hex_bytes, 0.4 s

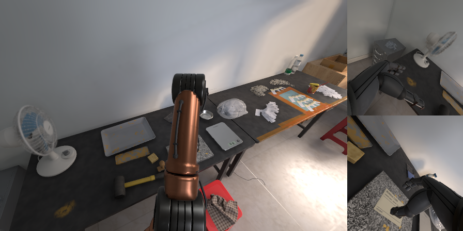R 46 710 501, 10 99 12, -30 -9 95, 57, tips 12 5 104, 20 74 106, 5 76 105, -8 34 55. L -492 562 2, 31 34 89, 92 -36 -18, 81, tips 13 10 103, 18 -89 104, 3 -89 105, -11 -90 102. Camera 819, 0 68 74, 100 0 0

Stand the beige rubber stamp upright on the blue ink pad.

AF66F17096815BDA1D5538008038008007EA8018007F68008007F1807800800800800800800000800800800800800800800800800800800800
